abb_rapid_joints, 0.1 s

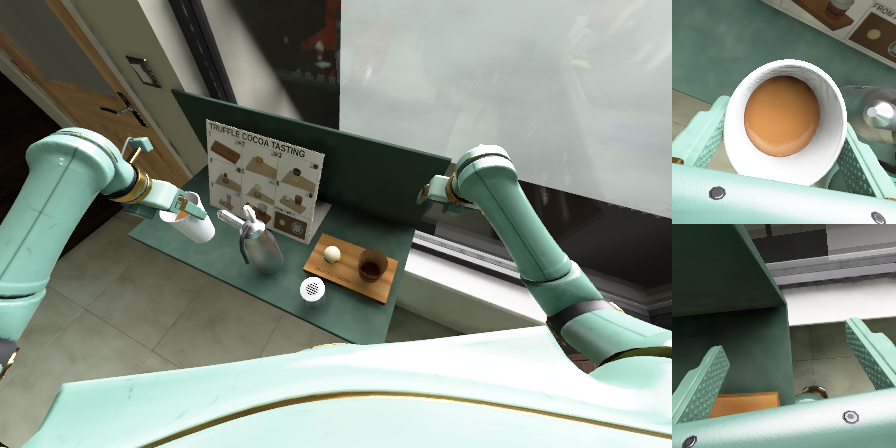R joints 17 35 -16 123 70 -132 -82, 437 -314 221, 43 -17 -89, -38 -92 -1, 96. L joints 30 47 -21 114 96 -123 -123, 455 311 252, 30 -9 -95, -32 -95 -1, 80. Torso joints 495. Base. Head -6 55. Camera 97 -7 661, 57 -6 -82, -10 -99 0
T_ROB_R: MoveAbsJ [17.5,35.3,-16.4,123.5,69.9,-132.0,-81.9], vmax, fine, tool0;
T_ROB_R: g_MoveTo 95.8;
T_ROB_L: MoveAbsJ [30.3,46.8,-20.5,113.8,96.0,-122.6,-122.9], vmax, fine, tool0;
T_ROB_L: g_MoveTo 80.3;
Set_torso [494.8];
Set_base [0.0,0.0,0.0];
Set_head [-6.0,55.1];

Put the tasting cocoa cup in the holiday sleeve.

T_ROB_R: MoveAbsJ [17.4,35.4,-16.4,123.4,69.8,-131.9,-82.0], vmax, fine, tool0;
T_ROB_L: MoveAbsJ [35.5,52.9,-22.5,119.9,107.5,-126.7,-115.9], vmax, fine, tool0;
T_ROB_L: g_MoveTo 77.8;
Set_base [0.0,-0.2,0.0];
